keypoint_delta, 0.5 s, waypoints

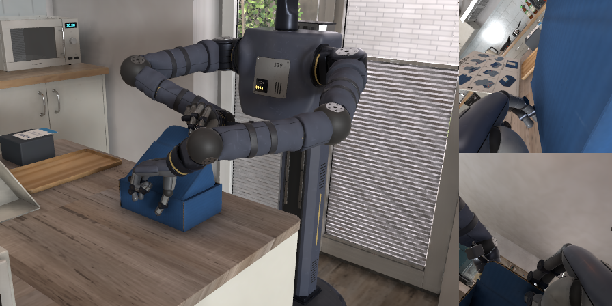R -77 335 1135, -33 37 -87, -13 -93 -35, 0, tips 16 40 124, 24 54 126, 6 51 125, -10 40 61, -21 39 55. L -173 454 990, -29 96 4, 78 26 -57, 50, tips 15 -14 124, 24 -79 126, 6 -80 126, -10 -40 66, -21 -39 60. Base. Camera 1379, 1 32 95, 100 -2 0

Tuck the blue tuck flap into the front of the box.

R494528492487436483494433492t502520491i497489495m499491495r500500497l500501497 L500500500504501497497499502t500500500i499499500m500500500r500500499l500500500 B500500500
